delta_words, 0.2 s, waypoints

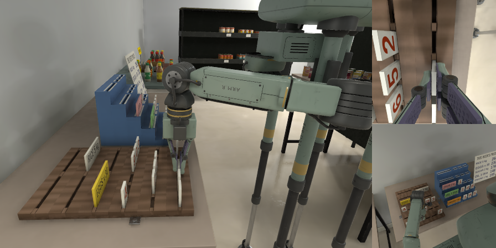R -10 359 564, 0 100 0, 100 0 6, 5. Base. Camera 400, 1 38 92, 100 -3 0

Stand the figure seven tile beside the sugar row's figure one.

R up 12 tipaway 0 close 5
